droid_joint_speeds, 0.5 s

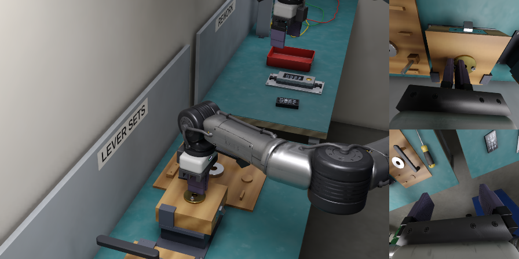R joints 114 8 -92 78 113 -97 71, 516 37 313, 0 0 -100, 0 -100 0, 94. L joints 112 75 -117 92 96 -85 -157, 483 530 119, 0 0 -100, -13 99 0, 8. Torso joints 246. Camera -11 1336 861, 45 -72 -53, -84 -55 3

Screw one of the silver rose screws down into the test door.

[0.00, 0.00, 0.00, 0.00, 0.00, 0.00, 0.00, 0.00, -0.02, 0.00, 0.02, 0.00, 0.00, -0.01, -0.23, 0.76, 0.000]
